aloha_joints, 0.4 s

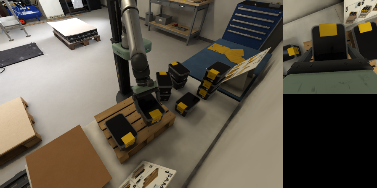R joints 38 48 7 76 8 30 -26, 657 -382 975, 45 -12 -89, -26 -97 0, 109. Torso joints 569. Base. Camera 921 -681 1484, -50 47 -73, 68 73 0
[0.671, 0.842, 0.117, 1.330, 0.140, 0.523, -0.456, 0.99, 0.569, 0.000, 0.000, 0.000]

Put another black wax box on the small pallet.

[0.827, 0.938, 0.252, 1.228, 0.133, 0.590, -0.716, 0.82, 0.569, 0.000, 0.000, 0.000]
